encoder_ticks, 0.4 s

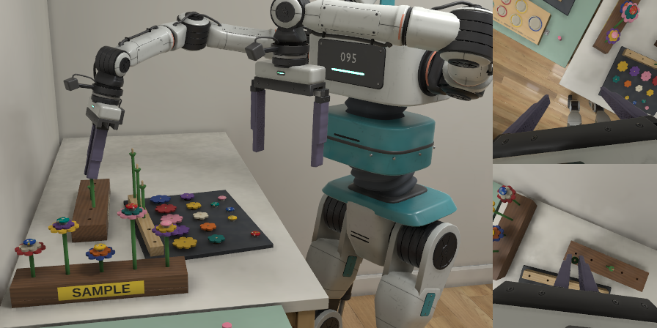R joints 103 34 -115 62 99 -69 40, 654 -313 161, 24 -5 -97, -23 -97 0, 17. L joints 113 33 -96 95 -71 95 -108, 460 138 281, 0 0 -100, 17 -99 0, 128. Torso joints 380. Camera 1198 937 602, -60 -74 -30, -78 62 1
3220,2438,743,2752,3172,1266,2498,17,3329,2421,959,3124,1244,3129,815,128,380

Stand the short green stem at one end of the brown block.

3200,2432,746,2720,3168,1281,2476,10,3328,2420,959,3124,1244,3129,815,128,380
